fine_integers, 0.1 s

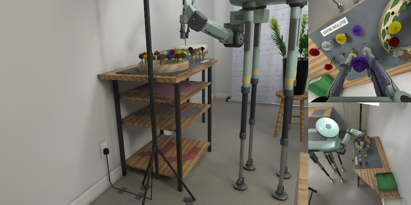R 573 21 1057, 14 -6 -99, 40 92 0, 33. Base. Camera -249 1802 1130, 51 -81 -28, -85 -52 -6
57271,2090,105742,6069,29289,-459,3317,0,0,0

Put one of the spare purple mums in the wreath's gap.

55367,7433,105741,7046,28918,-466,3187,-5,2,0
